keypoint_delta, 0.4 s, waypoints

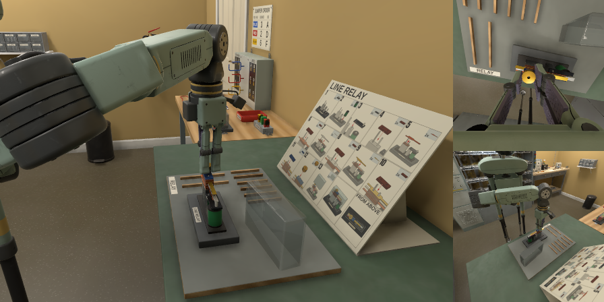R -38 283 656, 0 100 1, 42 1 -91, 23. Base. Camera 1266, 1 37 93, 100 -1 0

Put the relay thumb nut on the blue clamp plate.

R501501500534501488465500508
